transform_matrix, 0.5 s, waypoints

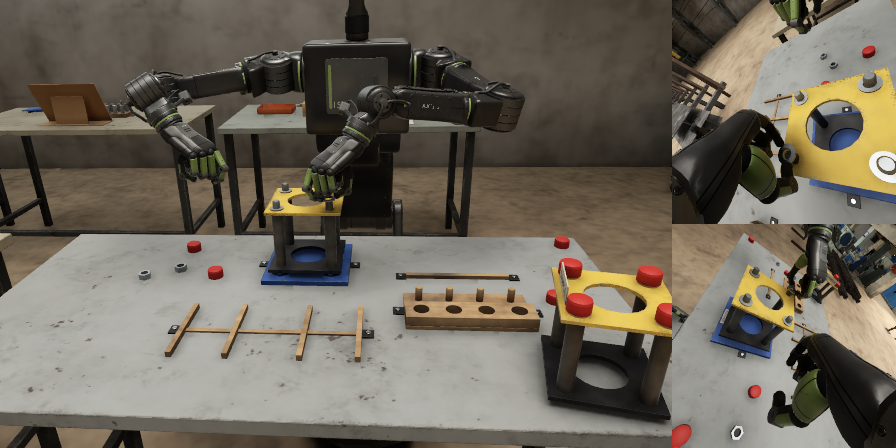R 459 -321 1005, 0 0 -100, 31 95 0, 24, tips 17 20 107, 16 74 108, 6 43 74, -10 40 66, -21 39 59. L 498 -46 981, 0 0 -100, -53 85 0, 14, tips 17 -27 107, 17 -65 108, 6 -45 65, -10 -42 58, -22 -41 53. Base. Camera 1504 53 1359, -92 -8 -39, -7 100 -3
right matrix: -0.950 0.313 0.001 0.459 0.313 0.950 0.000 -0.321 -0.001 0.000 -1.000 1.005; gripper: 0.024; thumb: 0.017 0.020 0.107; index: 0.016 0.074 0.108; middle: 0.006 0.043 0.074; ring: -0.010 0.040 0.066; little: -0.021 0.039 0.059
left matrix: -0.848 -0.530 0.001 0.498 -0.530 0.848 -0.001 -0.046 0.000 -0.001 -1.000 0.981; gripper: 0.014; thumb: 0.017 -0.027 0.107; index: 0.017 -0.065 0.108; middle: 0.006 -0.045 0.065; ring: -0.010 -0.042 0.058; little: -0.022 -0.041 0.053
base: 0.000 0.000 0.000

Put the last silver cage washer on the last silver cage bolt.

right matrix: -0.950 0.313 0.002 0.459 0.313 0.950 -0.002 -0.321 -0.002 -0.001 -1.000 1.005; gripper: 0.025; thumb: 0.017 0.019 0.107
left matrix: -0.847 -0.531 0.002 0.498 -0.531 0.847 0.006 -0.046 -0.004 0.004 -1.000 0.960; gripper: 0.007; thumb: 0.017 -0.030 0.105; index: 0.019 -0.059 0.105; ring: -0.011 -0.042 0.057; little: -0.021 -0.041 0.053
